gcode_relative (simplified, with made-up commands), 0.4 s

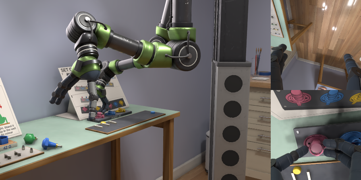R 484 -336 853, 0 0 -100, -50 -86 0, 29, tips 0 -24 129, 12 23 131, -12 23 130. L 369 447 1057, 31 17 -93, -86 47 -20, 126, tips 0 75 145, 12 -74 147, -12 -74 147. Base. Camera 68 1386 1264, 13 -98 -16, -99 -13 0

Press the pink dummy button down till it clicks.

T1 G91 G1 X-4.9 Y-8.2 Z15.0 A-4.5 B2.6 C-0.1 S29.2
